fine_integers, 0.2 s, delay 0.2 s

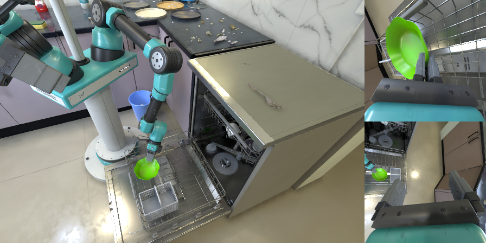R 538 -383 935, 69 37 -62, 72 -42 55, 94. L 447 -101 225, 2 -59 -81, -31 77 -56, 6. Camera 881 -514 1128, -34 61 -72, 86 50 2
53816,-38278,93483,21909,16155,13074,9400,44733,-10109,22540,4601,-28772,9375,589

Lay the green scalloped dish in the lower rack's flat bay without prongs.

53823,-38280,93481,21909,16156,13073,9400,44331,-9685,21128,4974,-28729,9640,40
